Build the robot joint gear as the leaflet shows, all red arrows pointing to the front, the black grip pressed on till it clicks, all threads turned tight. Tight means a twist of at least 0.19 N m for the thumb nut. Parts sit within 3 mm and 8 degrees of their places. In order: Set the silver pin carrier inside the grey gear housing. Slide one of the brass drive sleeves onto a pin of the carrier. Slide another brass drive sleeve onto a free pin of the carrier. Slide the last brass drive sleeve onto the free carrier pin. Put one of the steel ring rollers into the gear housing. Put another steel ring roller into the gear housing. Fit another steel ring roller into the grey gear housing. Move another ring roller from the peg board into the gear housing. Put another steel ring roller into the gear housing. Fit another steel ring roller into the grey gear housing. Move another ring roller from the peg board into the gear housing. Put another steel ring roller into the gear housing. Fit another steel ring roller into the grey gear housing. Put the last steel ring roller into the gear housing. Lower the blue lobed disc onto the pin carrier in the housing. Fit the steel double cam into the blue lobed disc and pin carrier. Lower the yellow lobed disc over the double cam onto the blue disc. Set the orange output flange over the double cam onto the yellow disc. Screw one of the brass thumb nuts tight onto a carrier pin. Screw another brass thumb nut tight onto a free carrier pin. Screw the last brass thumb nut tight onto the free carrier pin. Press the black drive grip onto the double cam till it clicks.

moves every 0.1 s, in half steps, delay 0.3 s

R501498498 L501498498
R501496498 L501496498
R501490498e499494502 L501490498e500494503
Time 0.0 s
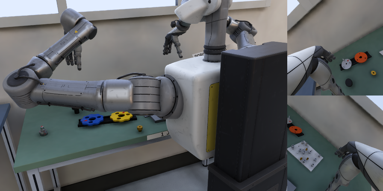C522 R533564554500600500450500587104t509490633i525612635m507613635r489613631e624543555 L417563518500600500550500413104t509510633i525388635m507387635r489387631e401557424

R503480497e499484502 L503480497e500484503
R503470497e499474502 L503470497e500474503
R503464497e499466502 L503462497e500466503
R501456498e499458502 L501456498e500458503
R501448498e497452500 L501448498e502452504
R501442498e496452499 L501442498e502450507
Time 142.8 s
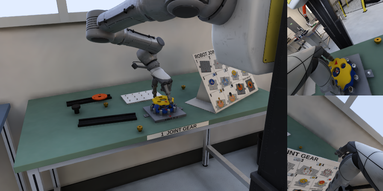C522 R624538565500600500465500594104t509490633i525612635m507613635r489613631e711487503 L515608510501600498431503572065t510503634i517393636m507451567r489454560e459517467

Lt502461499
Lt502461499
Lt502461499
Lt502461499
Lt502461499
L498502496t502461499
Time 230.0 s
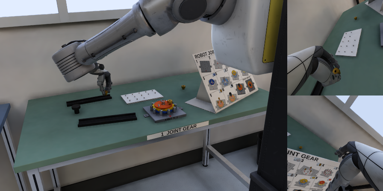C522 R623538565500600500465500594104t509490633i525612635m507613635r489613631e711487503 L445603533500600500460500408015t516464634i526433635m506432635r489453561e443539424

L630500471500460500500t499483494
L630500471501444498500t499483494e581608484
L623498472501428498500t499483494
L615498474502416501500t499483494
L606498476502412501500t499483494
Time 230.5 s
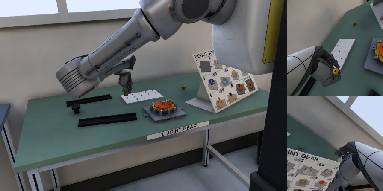C522 R623538564500600500465500594104t509490633i525612635m507613635r489613631e711487503 L475603525499600501479500402015t516464634i526433635m506432635r489453561e449551415

L601500478502412501500t499483494
L591502479499418502500t499483494
L573510482499434502500t499483494
L549514487499454502500t499483494e578520534
L523510492t499483494e535506520
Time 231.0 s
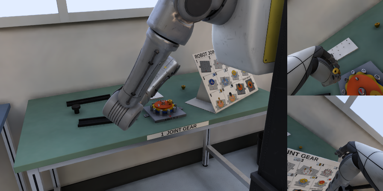C522 R624538565500600500465500594104t509490633i525612635m507613635r489613631e711487503 L504602519500600503550503413015t516464634i526433635m506432635r489453561e482579418

L505502496497494501500t499483494
L498500496497500501500t499483494
Lt499483494
Lt499483494
Lt499483494
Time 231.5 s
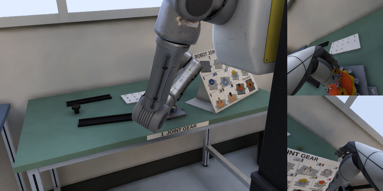C522 R624538565500600500465500594104t509490633i525612635m507613635r489613631e711487503 L515604516498600502577503437015t516464634i526433635m506432635r489453561e500585424

L501500498t499483494
L498502499501500498500t499483494m500509496
L498504499t499483494
L499506497503500499500t499483494
L500508496503504499500t499483494
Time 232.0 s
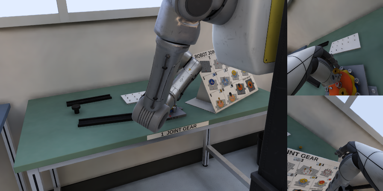C522 R624538565500600500465500594104t509490633i525612635m507613635r489613631e711487503 L515605516498600502577503436015t516464634i526433635m506432635r489453561e500585424

L499510497500508500500t498483494
L499510497500516500500t498483494
L499508497501522498500t498483495
L498504496501518498500t498483495
Lt498485495m500508497
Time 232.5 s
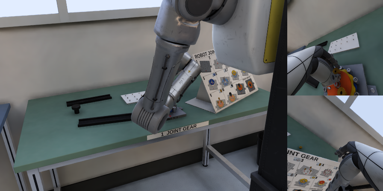C522 R624538565500600500465500594104t509490633i525612635m507613635r489613631e711487503 L515607516499600503575503434015t516465634i526434635m507433634r489453561e500585422

Lt498484495
Lt498484495
L499500497500504500500t498482494i498509497m500510496
L499502497500538500500t498481493e450484487
L498502496500580500500t498480493
